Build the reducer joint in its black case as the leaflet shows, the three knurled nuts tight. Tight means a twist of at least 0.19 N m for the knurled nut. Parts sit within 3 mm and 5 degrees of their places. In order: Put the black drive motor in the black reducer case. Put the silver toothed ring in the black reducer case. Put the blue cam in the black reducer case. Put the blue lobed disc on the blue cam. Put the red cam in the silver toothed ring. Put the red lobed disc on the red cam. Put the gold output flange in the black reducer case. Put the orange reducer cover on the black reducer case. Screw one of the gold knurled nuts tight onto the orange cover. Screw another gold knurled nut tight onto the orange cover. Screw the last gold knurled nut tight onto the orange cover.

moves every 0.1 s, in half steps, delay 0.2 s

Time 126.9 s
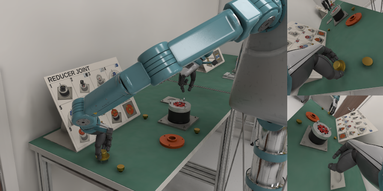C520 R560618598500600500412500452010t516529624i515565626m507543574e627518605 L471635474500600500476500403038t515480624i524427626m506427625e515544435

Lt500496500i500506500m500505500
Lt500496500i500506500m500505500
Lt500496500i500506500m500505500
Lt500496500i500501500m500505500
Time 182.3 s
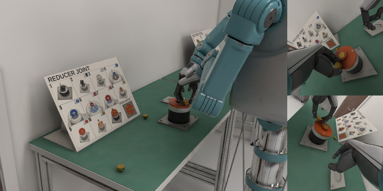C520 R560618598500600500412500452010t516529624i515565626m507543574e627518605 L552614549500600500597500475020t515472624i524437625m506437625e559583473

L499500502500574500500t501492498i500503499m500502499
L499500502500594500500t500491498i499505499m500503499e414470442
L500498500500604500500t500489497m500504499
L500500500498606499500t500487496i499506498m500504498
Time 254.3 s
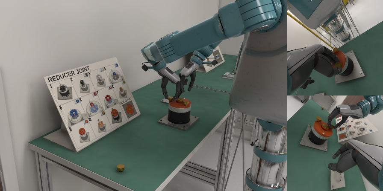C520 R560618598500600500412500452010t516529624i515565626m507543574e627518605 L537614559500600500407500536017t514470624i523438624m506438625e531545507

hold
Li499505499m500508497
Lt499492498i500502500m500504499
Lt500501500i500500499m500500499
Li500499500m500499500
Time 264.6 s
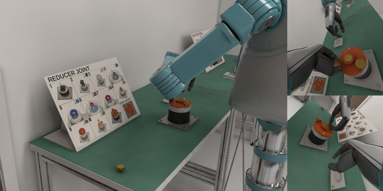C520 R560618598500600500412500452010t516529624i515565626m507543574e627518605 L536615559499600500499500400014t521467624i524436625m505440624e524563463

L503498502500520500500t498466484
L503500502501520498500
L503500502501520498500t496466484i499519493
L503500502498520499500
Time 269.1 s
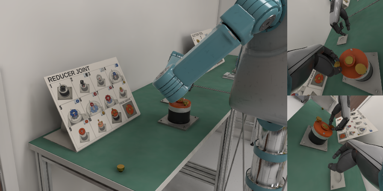C520 R560618598500600500412500452010t516529624i515565626m507543574e627518605 L536615559500600500515500401015t517468624i525437625m505439624e526565463

L503500502500520500500i497519493
L503500502500520500500
L504500501501520498500t499465484m500512494
L504500501498520499500
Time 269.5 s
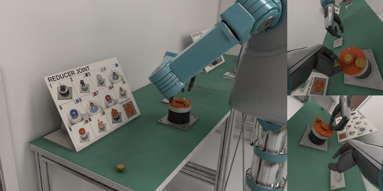C520 R560618598500600500412500452010t516529624i515565626m507543574e627518605 L536615559499600500499500400014t519468624i525437625m505441624e523562463

L506498502498520499500t497466484e486482510
L506500502500520500500
L506500502501520498500t495467484i495520492m501512494
L506500502500522500500
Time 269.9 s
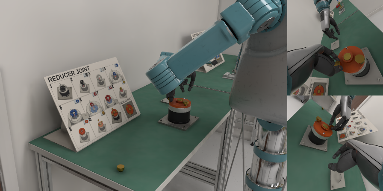C520 R560618598500600500412500452010t516529624i515565626m507543574e627518605 L536615559500600500485500401013t521467624i525437625m504441624e521559464

L504500501500522500500
L504500501500520500500t493467484
L504500501498520499500
L504500501498522499500t491467484m501511495
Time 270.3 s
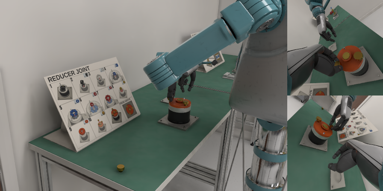C520 R560618598500600500412500452010t516529624i515565626m507543574e627518605 L536615559499600500470500405013t522467624i522436625m505441624e519557466

L506500499500522500500
L506500499500522500500t488467484
L506500499498520499500
L506498499498516499500
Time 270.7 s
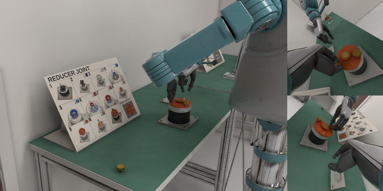C520 R560618598500600500412500452010t516529624i515565626m507543574e627518605 L536615559500600501457500410013t523467623i522436625m506442624e518556468

Lt486467483m500510495
hold
Lt485466483i499521492m500509495
Lt490469486i499519493m500509496
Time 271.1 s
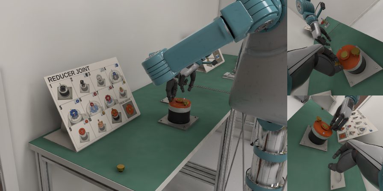C520 R560618598500600500412500452010t516529624i515565626m507543574e627518605 L536615559500600500452500412013t523467624i522436625m505442624e518555469

Lt495486495i499509497m500504498
Lt501500500i499500500m501500500
Lt500501500i499499500m500499500
Lt499501500i499499500m500498500
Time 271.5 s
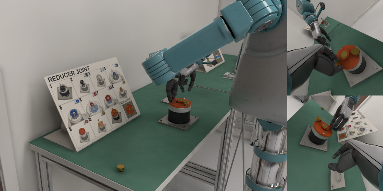C520 R560618598500600500412500452010t516529624i515565626m507543574e627518605 L536615559500600500452500412014t523468624i523435625m505442624e518555469

Lt498501500i499498500m500498500
Lt499503500i499496500m500496500
Lt495509500i501493500m501490500
Lt493508500i501496500m502488501
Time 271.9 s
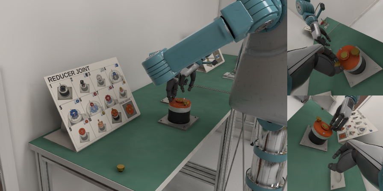C520 R560618598500600500412500452010t516529624i515565626m507543574e627518605 L536615559500600500451500413020t523470624i522433625m505439624e518555469

Lt494505500i502499500m501492501
Lt496501500m501498501
L500490500
L500476500
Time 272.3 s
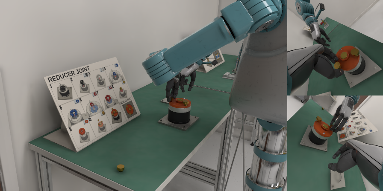C520 R560618598500600500412500452010t516529624i515565626m507543574e627518605 L537615559500600500451500413035t517478624i523429626m506427625e518555469

L500466500
L500464500
L500474500
L500488500
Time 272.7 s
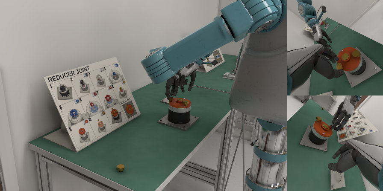C520 R560618598500600500412500452010t516529624i515565626m507543574e627518605 L537608559500600500451500413035t516478624i524429625m507428625e517553468

hold
hold
R504500515 L498486496t500502500i500498500m500498500
R512500535e521514512 L494476488500498500500
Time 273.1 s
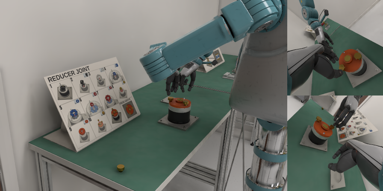C520 R560618598500600500412500452010t516529624i515565626m507543574e627518605 L537607559500600500451500413035t516478624i524429625m507428625e516553468

R519500560e533528519 L480484462500496500500
R523500578e539534518 L469500436500492500500
R520500568e531530512 L458512414500490500500
R515500548e520524507 L452520402500488500500
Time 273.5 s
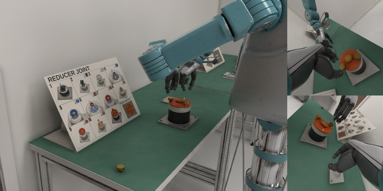C520 R563618607500600500412500452010t516529624i515565626m507543574e633522608 L534604553500600500453500412038t515480624i524427626m507426625e514550460

R507500525 L449524398500488500500
R503500510500500500500 L449524398500486500500
L449526398498486499500
L449524398500488500500
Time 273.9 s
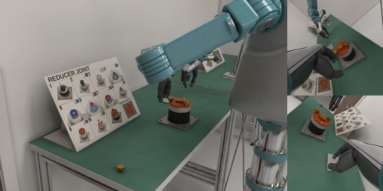C520 R565618616500600500412500452010t516529624i515565626m507543574e636525609 L524608533500600500461500408038t515480624i524427626m507426625e514545439

L449524398500488500500
L451524399500488500500
L450524401498488499500
L448524400498488499500
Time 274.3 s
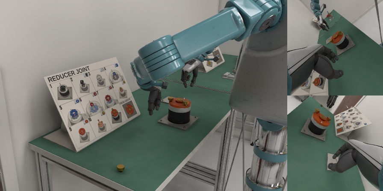C520 R565618616500600500412500452010t516529624i515565626m507543574e636525609 L512614509500600501471500404038t515480624i524427626m507426625e517535424

L449526398500486500500
L449526398500486500500
L449524398500488500500
L450522401499488502500
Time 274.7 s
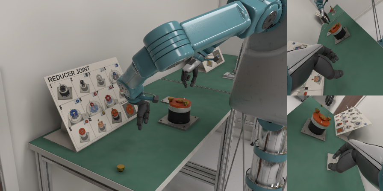C520 R565618616500600500412500452010t516529624i515565626m507543574e636525609 L501619487500600500480500402038t515480624i524427626m507426625e520527415

L450524401499488502500
L453524403500488500500
L462524422500490500500
L472526443500494500500
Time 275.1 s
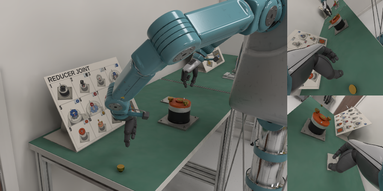C520 R565618616500600500412500452010t516529624i515565626m507543574e636525609 L491623469500600500488500401038t515480624i524427626m507426625e521524412

L484530467500496500500
L493530483e499522509
L497520493
L498508499
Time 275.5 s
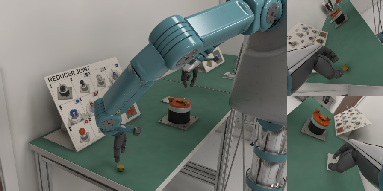C520 R565618616500600500412500452010t516529624i515565626m507543574e636525609 L486629458500600501493501400038t515480624i524427626m507426625e522528413

hold
hold
hold
hold
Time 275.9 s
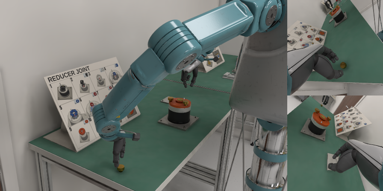C520 R565618616500600500412500452010t516529624i515565626m507543574e636525609 L486631458500600500493500400038t515480624i524427626m507426625e522529413

hold
L505510503
L513520506
L511528505
L505530503e510534503
L503528502e512534501
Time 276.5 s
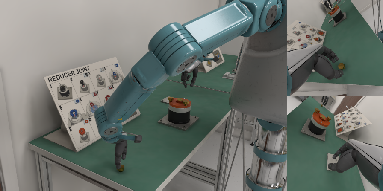C520 R565618616500600500412500452010t516529624i515565626m507543574e636525609 L488634458500600500493500400038t515480624i524427626m507426625e522532414

L501520498e509524501
L500510500e504512501
L500504500e503506500
Le503504500
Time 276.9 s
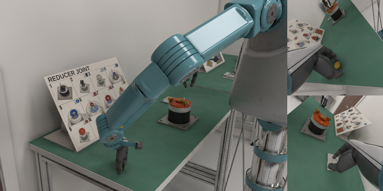C520 R565618616500600500412500452010t516529624i515565626m507543574e636525609 L488639459500600500493500400038t515480624i524427626m507426625e524537414

hold
R500500500
hold
Lt500497500i500503500m500503500
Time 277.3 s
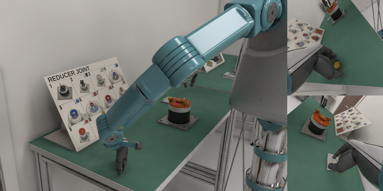C520 R565618616500600500412500452010t516529624i515565626m507543574e636525609 L488639459500600500493500400038t515480624i524427626m507426625e524538414

Lt500495500i500505500m500505500
Li500505500m500505500
Lt500496500i500506500m500506500
Lt500497500i500506500m500505500
Lt500497501i500506500m500506500
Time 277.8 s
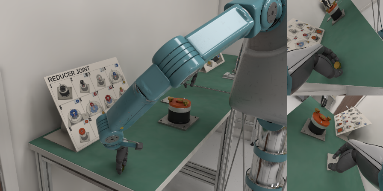C520 R565618616500600500412500452010t516529624i515565626m507543574e636525609 L488639459500600500493500400027t516475624i524433626m507432626e524538414

Lt499497501i500506500m500506500
Lt499496500i500506500m500506500
Lt500497499i500502499m500501499
Lt501493498i499502499m499502498
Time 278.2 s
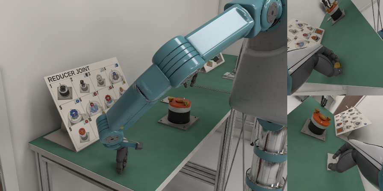C520 R566618616500600500412500452010t516529624i515565626m507543574e636525609 L488639459500600500493500400019t515473625i524440626m507438626e524537414

Lt501489497i499504498m499504498
Lt501488497m500505498
Li499506498m500506498
hold
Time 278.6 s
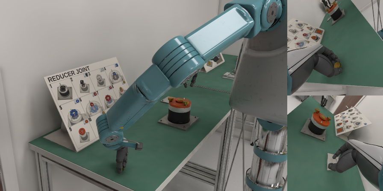C520 R565618616500600500412500452010t516529624i515565626m507543574e636525609 L488639459500600500493500400018t515471624i524439625m506438625e524538414

hold
L500492500
L500482500
L500472500
L500468500e499474487
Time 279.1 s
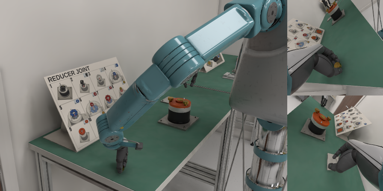C520 R565618616500600500412500452010t516529624i515565626m507543574e636525609 L488637459500600500493500400018t515471624i524439625m506438625e524536413

L500470500e502476487
L500476500e501480491
L498484499
hold
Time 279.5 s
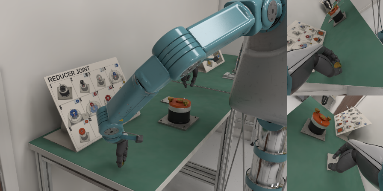C520 R565618616500600500412500452010t516529624i515565626m507543574e636525609 L488632459500600500493500400018t515471624i524439625m506438625e524531411

hold
hold
hold
L508496516
L520490534
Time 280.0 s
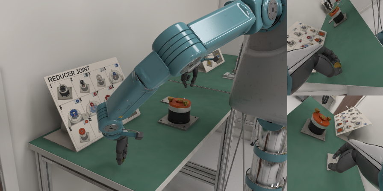C520 R565618616500600500412500452010t516529624i515565626m507543574e636525609 L488631459500600500493500400018t515471624i524439625m506438625e524530411

L536482560
L548478581
L555474592
L555472595
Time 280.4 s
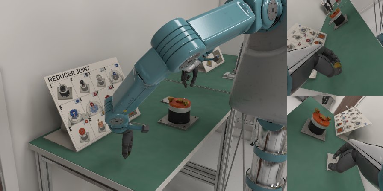C520 R565618616500600500412500452010t516529624i515565626m507543574e636525609 L496627472500600500493500400018t515471624i524439625m506438625e523527411

L557474596
L557474596
L557472596
L557472596
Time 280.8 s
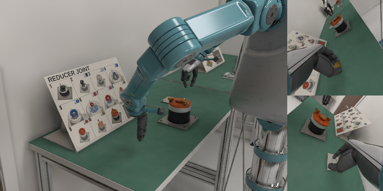C520 R565618616500600500412500452010t516529624i515565626m507543574e636525609 L507622490500600500492500400018t515471624i524439625m506438625e521529414

L556474594
L554474594
L554474594
L555474595
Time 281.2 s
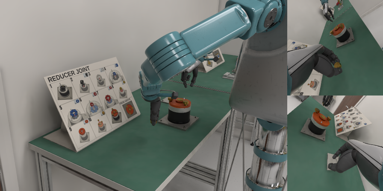C520 R565618616500600500412500452010t516529624i515565626m507543574e636525609 L521616513500600500493500400018t515471624i524439625m506438625e520539421

L555472595
L555472595
L556474594
L558474595
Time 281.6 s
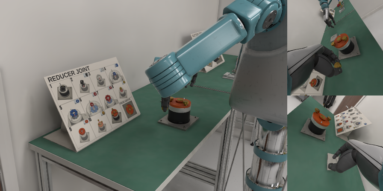C520 R565618616500600500412500452010t516529624i515565626m507543574e636525609 L531611530500600500493500400018t515471624i524439625m506438625e521554435

L558474595
L556474594
L553476591
L550482585
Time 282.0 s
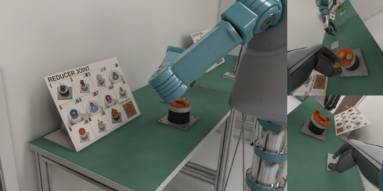C520 R565618616500600500412500452010t516529624i515565626m507543574e636525609 L545605553500600500493500400018t515471624i524439625m506438625e524564456

L540494568
L528508547
L518522527
L510530517
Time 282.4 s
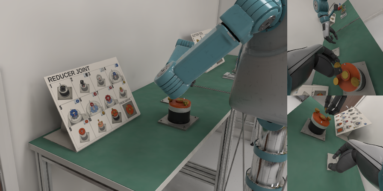C520 R566618616500600500412500452010t516529624i515565626m507543574e636525609 L552604565500600500493500400018t515471624i524439625m506438625e529567472

L506534509
L502532504
L500520500
L501508498
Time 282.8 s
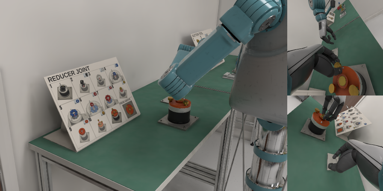C520 R565618616500600500412500452010t516529624i515565626m507543574e636525609 L553611568500600500493500400018t515471624i524439625m506438625e532569474

hold
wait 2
L500502500
L502508501
L502510501
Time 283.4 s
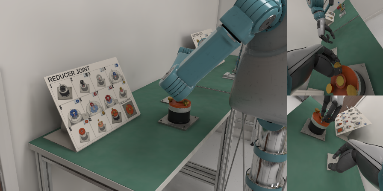C520 R565618616500600500412500452010t516529624i515565626m507543574e636525609 L553612567500600500493500400018t515471624i524439625m506438625e533570473

L500510500
L500506500
L500504500
hold
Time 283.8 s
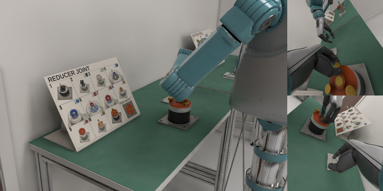C520 R565618616500600500412500452010t516529624i515565626m507543574e636525609 L553614568500600500493500400017t515471624i524439625m506438625e533570473

hold
L501502498500520500500t502484495i498509497m500508497
L501502498500546500500t502481494i498510497m500509496
L501502498497574500500
L500502500497592500500
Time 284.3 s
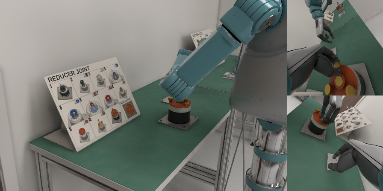C520 R565618616500600500412500452010t516529624i515565626m507543574e636525609 L554614568500600501483500402017t516471624i524439625m506438625e530567474

L500502500498602499500
L498502499501606498500
L500502500501606498500
L500502500500606500500
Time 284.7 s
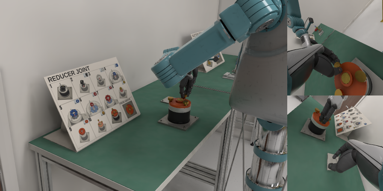C520 R566618616500600500412500452010t516529624i515565626m507543574e636525609 L553614568499600500425499434016t516470624i524439626m507439625e526558486

L500502500499606502500
L500502500499602502500t500486496i499508497m499506497
L500502500497584500500t500495499i500503499m500502499
L500500500497562500500t500501500i500499500m500499500
